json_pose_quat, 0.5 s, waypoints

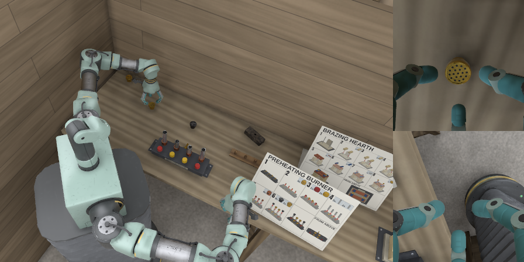R 515 -219 990, -1 0 -100, -100 1 1, 36, tips 0 -26 146, 23 13 146, -23 13 147. L 383 539 922, 0 0 -100, 10 99 0, 53, tips 0 34 147, 30 -17 147, -30 -17 147. Base. Camera 97 -568 2232, 28 51 -81, 93 -35 10
{"right": {"position": [0.515, -0.219, 0.990], "rotation": [0.002, 0.704, -0.710, -0.002], "gripper": 0.036, "thumb": [0.000, -0.026, 0.146], "index": [0.023, 0.013, 0.146], "middle": [-0.023, 0.013, 0.147]}, "left": {"position": [0.383, 0.539, 0.922], "rotation": [0.002, 0.051, 0.999, -0.001], "gripper": 0.053, "thumb": [0.000, 0.034, 0.147], "index": [0.030, -0.017, 0.147], "middle": [-0.030, -0.017, 0.147]}, "base": [0.000, 0.000, 0.000]}

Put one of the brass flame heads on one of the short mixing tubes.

{"right": {"position": [0.515, -0.219, 0.991], "rotation": [0.002, 0.704, -0.710, -0.003], "index": [0.022, 0.013, 0.146], "middle": [-0.022, 0.013, 0.147]}, "left": {"position": [0.385, 0.536, 0.902], "rotation": [0.000, 0.051, 0.999, 0.002], "gripper": 0.043, "thumb": [0.000, 0.030, 0.145], "index": [0.024, -0.014, 0.145], "middle": [-0.024, -0.013, 0.145]}, "base": [0.000, 0.000, -0.001]}
